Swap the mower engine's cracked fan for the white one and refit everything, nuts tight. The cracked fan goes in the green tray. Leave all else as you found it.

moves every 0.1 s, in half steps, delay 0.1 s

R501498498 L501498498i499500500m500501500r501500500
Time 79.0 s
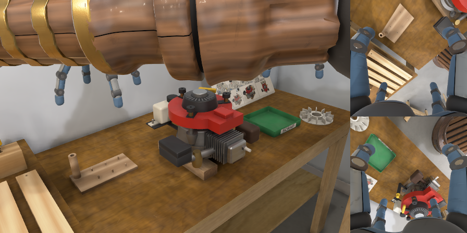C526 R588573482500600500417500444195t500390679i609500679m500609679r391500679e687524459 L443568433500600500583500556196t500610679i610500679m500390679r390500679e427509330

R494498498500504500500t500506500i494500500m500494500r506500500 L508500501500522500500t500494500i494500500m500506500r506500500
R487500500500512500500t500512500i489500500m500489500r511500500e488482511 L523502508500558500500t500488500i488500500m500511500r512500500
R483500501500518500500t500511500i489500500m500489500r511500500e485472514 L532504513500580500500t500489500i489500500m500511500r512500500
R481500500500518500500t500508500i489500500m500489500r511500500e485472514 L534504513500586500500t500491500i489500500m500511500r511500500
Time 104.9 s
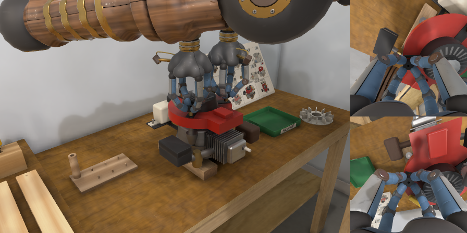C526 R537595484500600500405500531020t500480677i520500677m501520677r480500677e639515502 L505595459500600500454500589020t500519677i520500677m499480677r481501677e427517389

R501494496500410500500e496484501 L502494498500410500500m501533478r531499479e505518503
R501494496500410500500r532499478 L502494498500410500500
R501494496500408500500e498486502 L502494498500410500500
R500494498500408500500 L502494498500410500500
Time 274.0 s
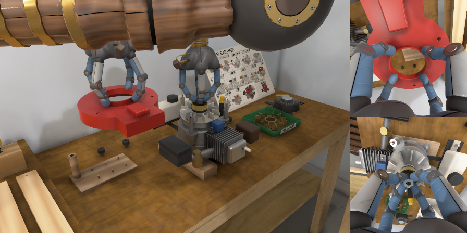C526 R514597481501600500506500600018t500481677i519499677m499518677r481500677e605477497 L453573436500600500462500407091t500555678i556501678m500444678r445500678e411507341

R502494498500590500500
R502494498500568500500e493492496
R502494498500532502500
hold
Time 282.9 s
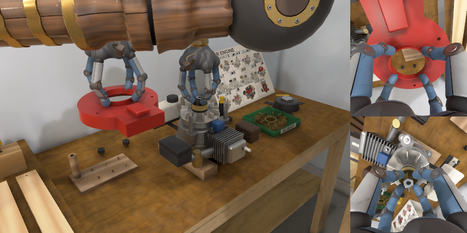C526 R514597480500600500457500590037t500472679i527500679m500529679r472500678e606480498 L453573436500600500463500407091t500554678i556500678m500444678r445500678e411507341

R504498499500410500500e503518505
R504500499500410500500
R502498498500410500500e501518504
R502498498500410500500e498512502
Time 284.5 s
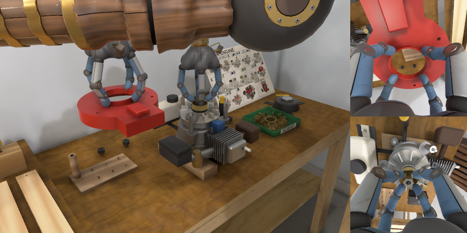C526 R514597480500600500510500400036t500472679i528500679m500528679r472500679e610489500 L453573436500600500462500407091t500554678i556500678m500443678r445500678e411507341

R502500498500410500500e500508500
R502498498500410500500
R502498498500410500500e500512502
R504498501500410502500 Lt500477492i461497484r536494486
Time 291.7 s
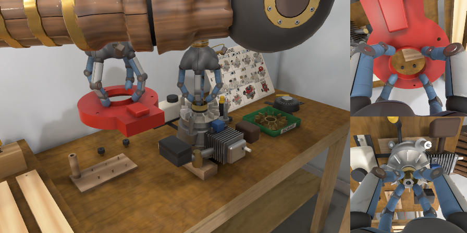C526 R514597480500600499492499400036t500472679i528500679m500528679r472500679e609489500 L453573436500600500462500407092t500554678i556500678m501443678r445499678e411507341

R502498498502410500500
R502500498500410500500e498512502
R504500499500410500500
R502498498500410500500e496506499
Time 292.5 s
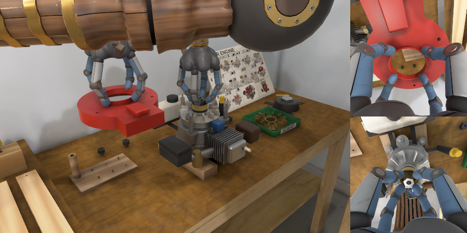C526 R514597480500600500597500474036t500472679i528500679m500528679r472500679e610492501 L453572436500600500463500407092t500554678i556500678m501443678r445499678e411507341

R504500499500486500500t500512500i488500500m500488500r512500500
Rt500506500i491500500m500492500r508500500
R502498498500508500500t500506495i491500494m500490494r510500494
R502500498500540500500t500516489i477500484m500477484r523500484
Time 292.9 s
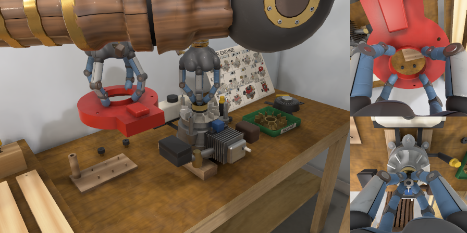C526 R514597480500600500599500487021t500479680i521500680m500520680r479500680e610492501 L453573436500600500462500407092t500554678i556500678m501443678r445499678e411507341

R502498498500576500500t500525482i466500473m500467474r534499473e494502499
R502496498500592500500t500524484i467501476m500468476r534499475 Li461496484m499540484
R502494498500592500500r533498476e496496499
R502494498500592500500
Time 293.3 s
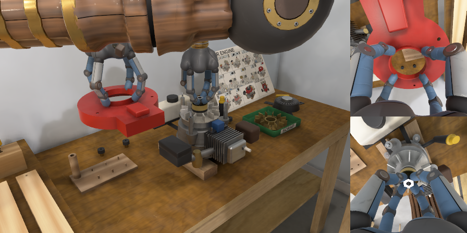C526 R514598480500600500576499436017t500481677i520499677m500518677r481501677e610492501 L453573437500600500462500407091t500554678i556500678m500443678r445499678e411508341

R502494498502594500500e494494499
R504492499502594500500
R502494498500592500500e494496499
R502494498500592500500
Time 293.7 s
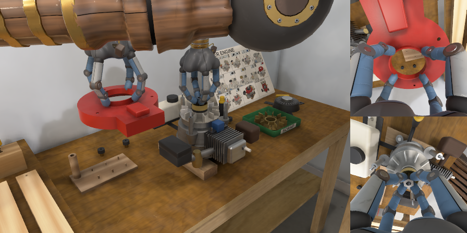C526 R514598480500600500515500401017t500481677i519499677m499518677r481501677e610491500 L453573436500600500462500407091t500554678i556500678m500443678r445500678e411507341

R502494498500594500500e496496499
R504492499500594500500i468502477r533496476e493490496
R504494499500594500500e493490496
R502492498500592500500
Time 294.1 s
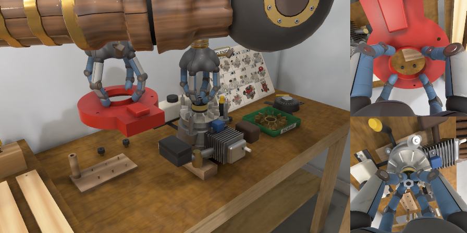C526 R514598480500600500446500416017t500481677i519499677m499518677r481501677e609489500 L453573437500600500462500407091t500554678i556500678m500443678r445500678e411507341

R502492498500592500500e496496499
R504492499500594500500e494494499
R504494499500594500500e496494499
R502494498500592500500e493490496
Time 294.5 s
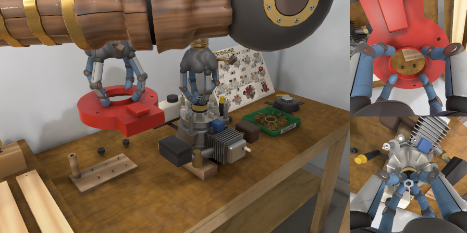C526 R514598481500600500404500472018t500481677i519499677m499518677r481501677e608487500 L453573437500600500462500407091t500554678i556500678m500443678r445500678e411507341

R502492498500592500500
R502492498500594500500i468502477m501469478r533496476e498496500
R504494499500594502500e495488497
R504494499500592500500
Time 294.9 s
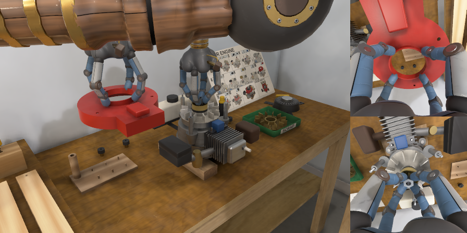C526 R514598481500600500410500543018t500481677i519499677m499518677r481501677e607485499 L453572437500600500462500407091t500554678i556500678m500443678r445500678e411507341

R502492498500592500500
R502492498500594500500e491490496
R502492498500594500500i468503477r533495476e491486496
R503492497502592500500e493488496
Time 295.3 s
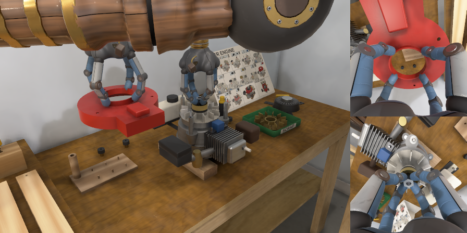C526 R514598481501600500460501592017t500481677i520498677m501518677r481502677e606482498 L453573437500600500462500407091t500554678i556500678m500443678r445500678e411507341

R503492497502594502500i467505477r533492476e495490497
R502492498500594502500e495490497
R502494498500594500500t500522486i467510477m494469478r533487476e491490496
R500492500500596500500i467513476m490469478r531484476e489486494
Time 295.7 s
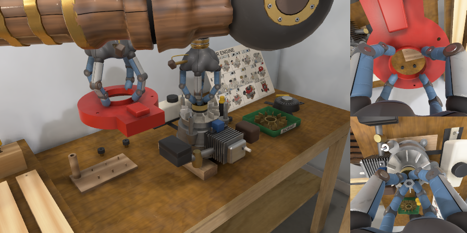C526 R514598480500600500529500596017t500482677i520493677m508518677r483506676e605479498 L453573436500600500462500407091t500554678i556500678m500443678r445500678e411507341

R500494502502590500500i467516476m485468478r529490479e489486494
R502494502502556500500i468516477m482469478r530489478
Rt501520486i472516480m480470478r532485476
hold
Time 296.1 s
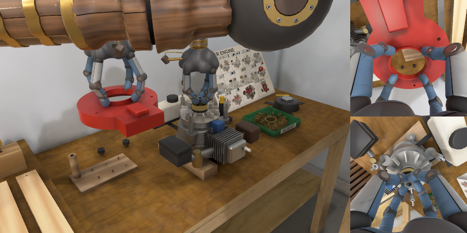C526 R513598480501600500572500569013t500484676i516494675m511517676r481506677e603476496 L452573436500600500463500407091t500554678i556500678m500443678r445500678e411507341

Rt501520487i474518481m478470478r533482476
Rt501515490i478510485m485475483r528489481
R506492499t500505497i493504496m496492495r510496495
R506490499t500499500i501500500m500501500r500500501
R506490499t500499500r499500500
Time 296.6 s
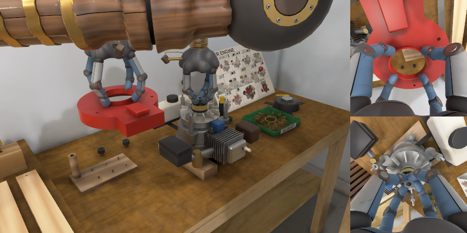C526 R513598480500600500572500569015t500482677i517493675m512517676r480506677e603476496 L452573436500600500462500407091t500554678i556500678m500443678r445500678e411507341

R506488499t500499499i501501499m499502500r499500499
R506474499t500499499i501501499m499502500r498500499
R506452501e511478496
R513436507500496500500t500492501i509502501m495510501r492498501e522466495
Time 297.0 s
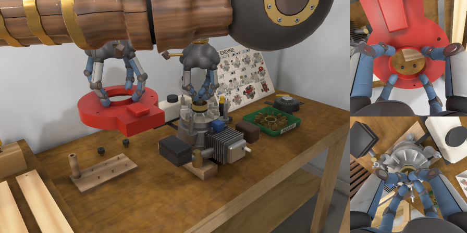C526 R514594481500600500573500569019t500480676i519494675m512519676r478506677e605474496 L453573436500600500462500407091t500554678i556500678m500443678r445500678e411507341

R525432516500486500500t500485502i516504503m492516502r486496502e537470498
R551452538498472500500t500481502i521504503m492520502r482496502e572510516
R575478561498458500500t500486501i515503502m494515501r486497501e591534524
R587500572498452500500i509502501m496509501e590530518
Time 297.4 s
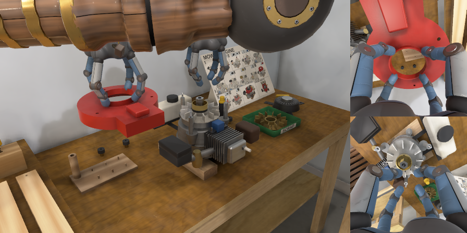C526 R522582487500600500561500579053t500463678i536498678m503536678r463502679e615469496 L452573436500600500462500407091t500554678i556500678m500443678r445500678e411507341

R589514571500450500500r497499500e584522510
R584524567500448500500e576528508
R582530567500448498500r499499500e572530506
R582534567500450498500e569534503
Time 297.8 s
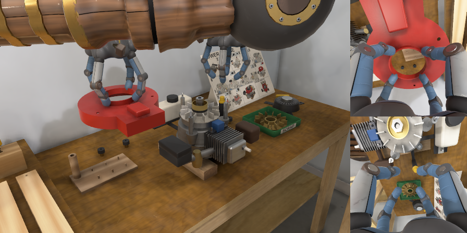C526 R540585502500600499525501597063t500459678i541499678m501542679r458501679e635474499 L453572437500600500463500407091t500554678i556500678m500443678r445500678e411507341

R582536565502450500500e566536500
R584538565502450500500e560536499
R584536565500450500500e558534496 L506496501
R582536567500450500500e552534495 L522496513
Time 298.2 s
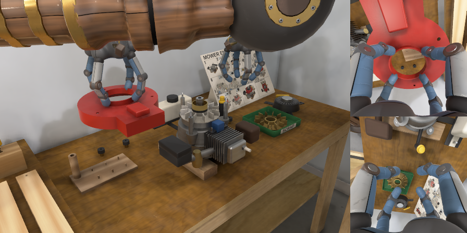C526 R558594517500600500487500599063t500459678i541499678m500542679r458500679e651481498 L453572437500600500463500407091t500554678i556500678m500443678r445500678e411507341

R582536567502450498500e546532494 L543498528
R582536567502450498500e544536493 L564498545
R580536567500450500500e541534492 L582496557
R580536565500450500500e534536493 L591496563
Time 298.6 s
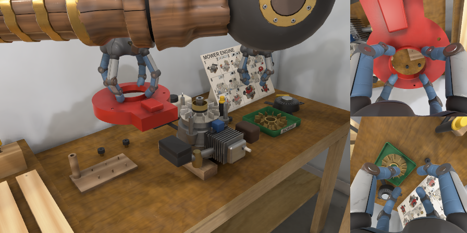C526 R576602532500600499450500586063t500459678i541499678m500542679r458500679e664488496 L463573444500600500463500407091t500554678i556500678m500443678r445500678e412507351

R582536565502450500500e532538493 L594496566
R582536563502450500500e530540492 L592496565
R580534565502450500500e524538493 L593496563t500479494m500540485
R578534564502450498500e515538495 L591496563
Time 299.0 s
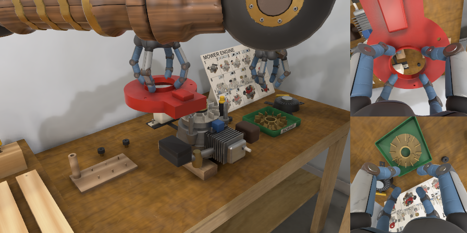C526 R595611547500600499421500561063t500459678i541499678m500542679r458500679e673496494 L484573459499600499463499407091t500554678i556500678m500443678r445500678e419506375

R578534564502450498500e513542497 L590496565e553500602
R578534564502450500500e509548498 L590496565e560498599
R578534564502450500500e502544498 L587500560e560502589
R575534559502452498500e496544501 L570518546e551514566
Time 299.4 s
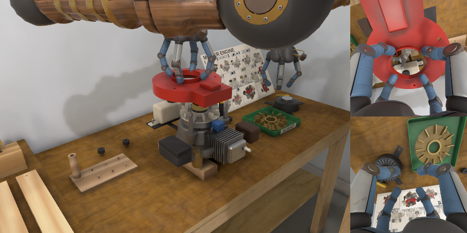C526 R613619562499600499404500526063t500459678i541499678m500542679r458500679e678504492 L505572474499600499463499407091t500554678i556500678m500443678r445499678e431506397

R568528556502456498500e491542502 L546532533e540522543
R552520542502466498500e487536503 L521542515e522530523
R535512528502476498500e487524503 L504540501e509528506
R514504511502488498500 L497524495e502518500
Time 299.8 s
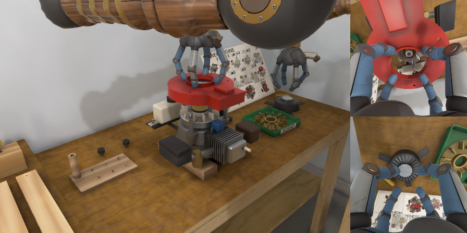C526 R627626574500600499400500497063t500459678i541499678m500542679r457500679e678513492 L514581481499600499463499407091t500554678i556500678m500443678r445499678e439509408

Le500504500
hold
R501496496502500500500
R500496498
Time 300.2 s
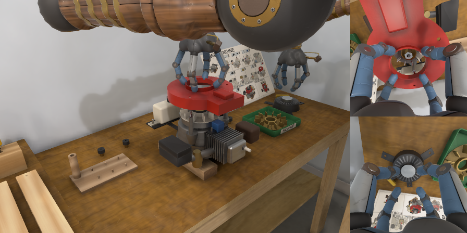C526 R628626575500600500400500493063t500459678i541499678m500542679r457500679e677514492 L514583481500600500463500407091t500554678i556500678m500443678r445499678e439511407

hold
hold
R497496495
R493494494 L497496495
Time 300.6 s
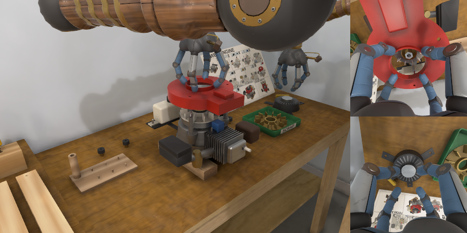C526 R628626575500600500400500493063t500459678i541499678m500542679r457500679e678514492 L514583481500600500462500407091t500554678i556500678m500443678r445499678e439511408

L495496495
hold
hold
L501510496500496500500
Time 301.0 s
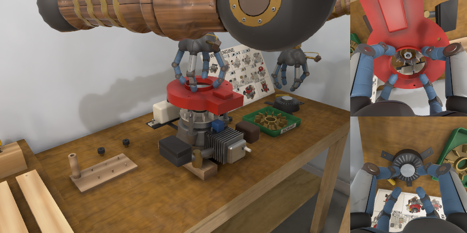C526 R627626574500600500400500493063t500459678i541499678m500542679r457500679e678513492 L513583480500600500462500407091t500554678i556500678m500443678r445499678e439511407

L503526495500492500500
L501536494
L499538496
L498530498
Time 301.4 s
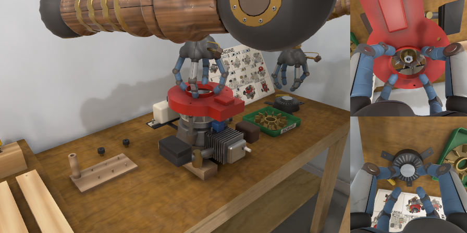C526 R627626574500600500400500493063t500459678i541499678m500542679r457500679e678513492 L514589480499600500466500406091t500554678i556500678m500443678r445499678e439514407

L498520498
L499514496
L499512496
L500506498
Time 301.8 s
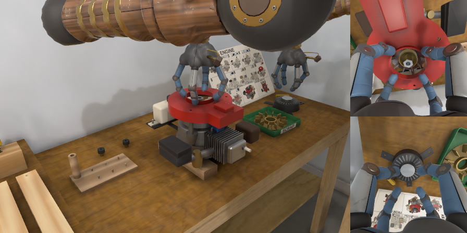C526 R627626574500600500400500493063t500459678i541499678m500542679r457500679e678513492 L514594480499600500466500406091t500554678i556500678m500443678r445499678e439518407

hold
hold
L499496496
R498500498 L499498496m500540484r536494486
R500520498 L499506496
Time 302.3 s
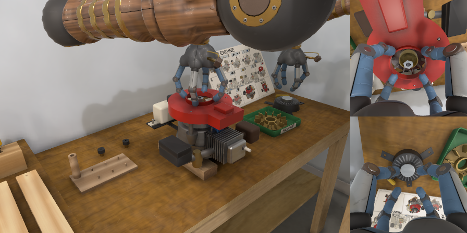C526 R627626575500600500400500493063t500459678i541499678m500542679r457500679e678513492 L514595480499600500466500406091t500554678i556500678m500443678r445499678e439519407

R502542498 L498514498e503504503
R502550498 L500516498
R500546498 L500514498t500484496i470497490m500531490r528496491
R500540498 Lt500495499i489499498m500511498r510498498
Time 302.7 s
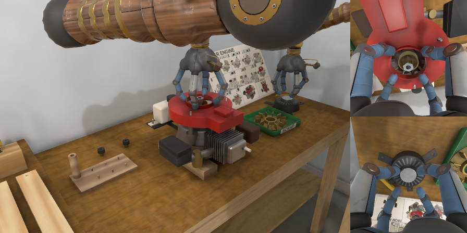C526 R628635575500600500400500493063t500459678i541499678m500542679r457500679e676519492 L514599480499600500466500406092t500554678i556500678m501443678r445499678e440520407

R499534496t500501500i498501500m500498500r502500500e476526505 L499496496t500501500i501500500m500499500r499500500
R499520496t500507500i493501500m500492500r508500500 Lt500501500i501500500m500499500r499500500
R498506498t500511500i489500500m500489500r511500500 Lt500502500i501500500m500499500r499500500
Rt500511500i489500500m500488500r511500500 Lt500502500i501500500m500499500r498500500
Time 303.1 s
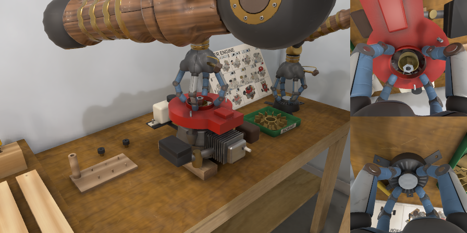C526 R628642575500600500400500493055t500463678i538500679m500538679r462500679e673524492 L514599480500600500466500406096t500556678i558500678m501440679r442500678e440520407

Rt500510500i489500500m500489500r512500500 L498494498t500506500i505500500m500495500r495500500
Rt500507496i489500494m500489494r511500494 L498474498t500509500i509500500m500491500r491500500
Rt500516490i476500485m500475485r524500485 L498452498i507500500m500493500
R501492496t500524484i465499476m500464475r534500476 L492432498500498500500m500497500
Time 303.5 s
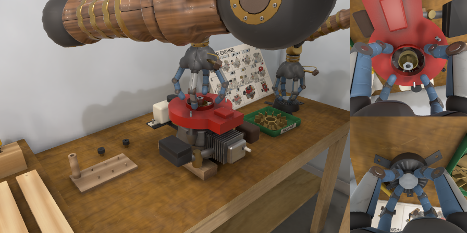C526 R628642575500600500400500493043t500468679i531500679m500531679r469500679e673524492 L513595480500600500466500406110t500564678i564500679m501435679r436500678e440519407

R500478498t500523486i466499479m500466478r533500479 L478426497t500497500i497500500m499503500r503500500e491456496
R498460498t500523487i467500480m500467480r532500480 L445442498500498500500t500490500i490500500m499510500r510500500
R497452495 L413468497500496500500t500488500i488500500m500512500r512500500
R498450498 L394486499500494498500t500489500i488500500m500512500r512500500
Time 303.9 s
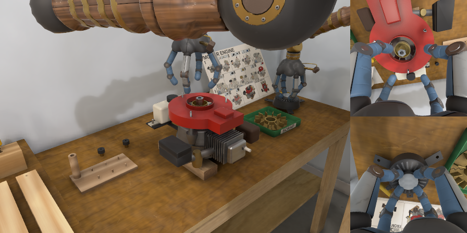C526 R628637575500600500400500493041t500469677i530500677m500530677r469500677e674522492 L505582481499600500467500406101t500559679i560500679m500439679r440500679e436511404

R498458498e495480505 L387496500500494500500t500489500i488500500m500512500r511500500e467498456
R500476498 L387500500500494500500t500489500i489500500m500512500r511500500e473496457
L387500500500494500500t500489500i489500500m500512500r511500500e476500460
L389504500500494502500t500489500i488500500m500512500r511500500e481500467
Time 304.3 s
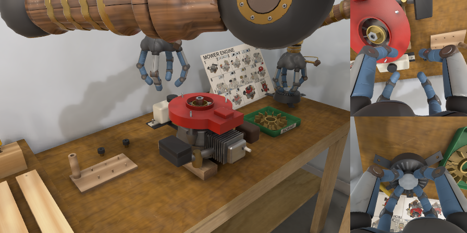C526 R628631575500600500400500493041t500469677i530500677m500530677r469500677e676516492 L480581481500600500472500404072t500545679i546500679m500453679r453500679e428510392

L389508500500494502500t500489500i488500500m500512500r511500500e483502468
L394522499502494500500t500490500i488500500m500512500r511500500e487510475
L398540498502492500500t500496500i495500500m500505500r505500500
L410562499500492502500t500497500i496500500m500505500r505500500
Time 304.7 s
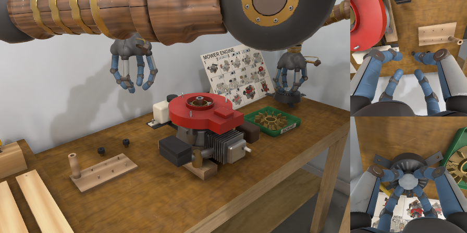C526 R628631575500600500400500493041t500469677i530500677m500530677r469500677e676517492 L456585482501600500476500403045t500531679i533500679m500467679r466500679e423511383

L420576499502494502500t500498499i496500498m500504498r504500498
L431586499502494502500t500491496i487500494m500513494r512500494e504540499
L435588498502494502500t500499500i499500500m500502500r501500500
Ri468499480 L437590498502494502500t500496498i493500497m500508497r507500497
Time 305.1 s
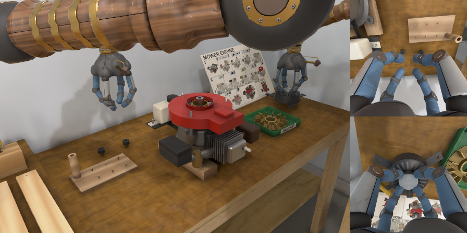C526 R628631575500600500400500493041t500469677i530500677m500530677r469500677e676517492 L439603483500600499481499402031t500526676i524500676m500475676r474500675e422519380

L437592498502494502500t500492496i488500494m500513494r513500494
L441588499502494502500t500502501i502500501m500498501r497500501e517544514
L447580501502494502500t500506504i509500505m500490505r492500505e518536518
L459562499t500508504e517532518
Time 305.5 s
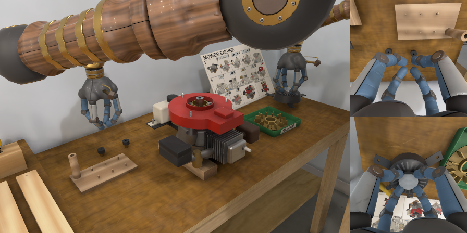C526 R628631575500600500400500493041t500469677i530500677m500530677r469500677e676517492 L425622483500600499486499401025t500524676i521500675m500480675r478500674e424530380

L472544498502498500500e513524513
L486520499e510512510
Lm500499500e508506510
hold
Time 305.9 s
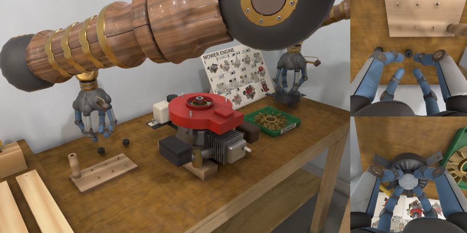C526 R628631575500600500400500493041t500469677i530500677m500530677r469500677e676517492 L419631483500600500487500401039t500530679i529500679m500471679r471500679e426534382

hold
hold
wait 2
R501494496 L500498498
hold
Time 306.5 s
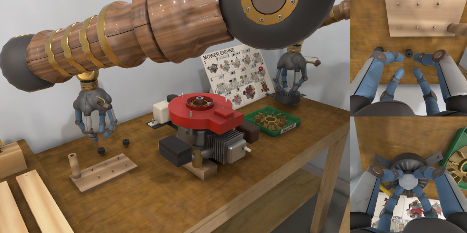C526 R628631575500600500400500493041t500469677i530500677m500530677r469500677e676517492 L420631484500600500487500401040t500530679i529500679m500470679r471500679e427534382

hold
hold
R487478487i468498480m501468480 L499522496
R473460476 L499544494
R454448459500504500500 L499552494
